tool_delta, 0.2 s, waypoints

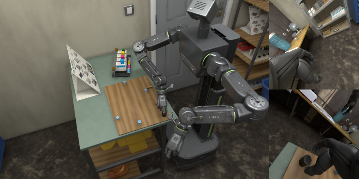R 120 1060 901, 0 100 0, 5 0 -100, 53, tips 13 6 104, 20 72 106, 6 72 105, -8 34 55, -18 33 50. L 110 896 501, 0 100 0, 61 0 80, 39, tips 13 -13 105, 20 -65 106, 6 -65 105, -9 -34 56, -18 -33 50. Base. Camera 1127, -5 69 72, 100 7 0

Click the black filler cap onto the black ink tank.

R502499513500500500494t500504500i500497500m500496500r500500500l500500500 L500500500500500500501t500500500i500500500m500499500r500500500l500500499 B500500500
